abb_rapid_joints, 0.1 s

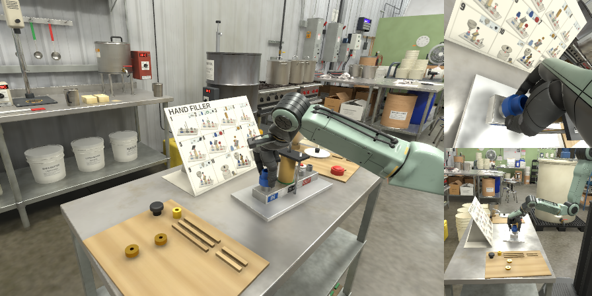R joints -20 3 105 -31 -85 37, 554 67 86, -7 -16 -99, 91 -41 0, 25, tips 20 25 149, 21 84 150, 8 54 76, -14 52 67. Torso joints 789. Base. Camera 120 613 437, 71 -60 -36, -64 -77 3
MoveAbsJ [-20.2,2.7,104.9,-31.4,-85.1,37.3], vmax, fine, tool0;
g_MoveTo 24.8;
Set_thumb [19.6,24.8,148.6];
Set_index [20.6,83.8,149.9];
Set_middle [8.3,53.6,75.9];
Set_ring [-13.7,52.1,66.9];
Set_torso [788.8];
Set_base [0.0,0.0,0.0];

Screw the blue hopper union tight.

MoveAbsJ [-20.1,2.7,104.9,-31.0,-85.0,36.4], vmax, fine, tool0;
g_MoveTo 11.1;
Set_thumb [20.1,27.7,148.1];
Set_index [21.5,80.3,149.4];
Set_middle [8.3,53.1,76.6];
Set_ring [-13.7,52.1,66.8];
